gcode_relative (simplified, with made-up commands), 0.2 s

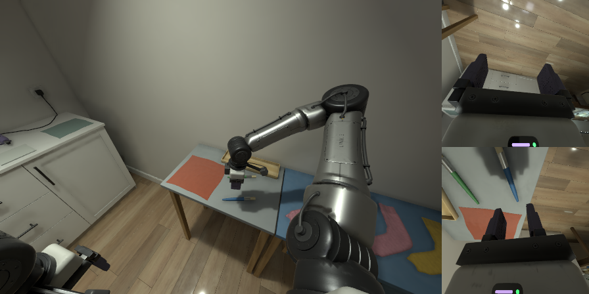R 253 -479 950, 0 0 -100, -22 98 1, 40. L 447 -37 1079, 0 0 -100, 0 100 0, 94. Base. Camera 187 -82 1445, 25 -75 -61, -95 -32 0

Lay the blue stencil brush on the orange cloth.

T1 G91 G1 X-13.1 Y-10.6 Z-44.5 A0.0 B0.3 C3.1 S39.7
